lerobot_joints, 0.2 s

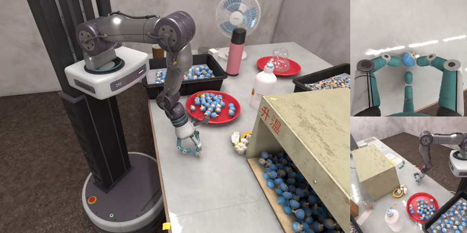R joints -7 72 123 -45 88, 432 44 26, 49 6 -87, 14 -99 2, 30, tips 0 -22 111, 19 11 111, -19 11 111. Torso joints 691. Camera 685 -454 646, -44 63 -64, 83 56 -1
{"j1.pos": -6.6, "j2.pos": 72.4, "j3.pos": 122.9, "j4.pos": -44.7, "j5.pos": 88.2, "grip.pos": 25, "thumb_x.pos": 0.0, "thumb_y.pos": -21.8, "thumb_z.pos": 110.5, "index_x.pos": 19.2, "index_y.pos": 11.1, "index_z.pos": 110.9, "middle_x.pos": -18.8, "middle_y.pos": 10.8, "middle_z.pos": 110.8, "t1.pos": 690.5}

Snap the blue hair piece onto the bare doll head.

{"j1.pos": -6.5, "j2.pos": 68.0, "j3.pos": 115.1, "j4.pos": -21.1, "j5.pos": 82.3, "grip.pos": 25, "thumb_x.pos": 0.0, "thumb_y.pos": -21.5, "thumb_z.pos": 110.6, "index_x.pos": 18.5, "index_y.pos": 10.8, "index_z.pos": 110.9, "middle_x.pos": -18.4, "middle_y.pos": 10.8, "middle_z.pos": 110.8, "t1.pos": 690.5}
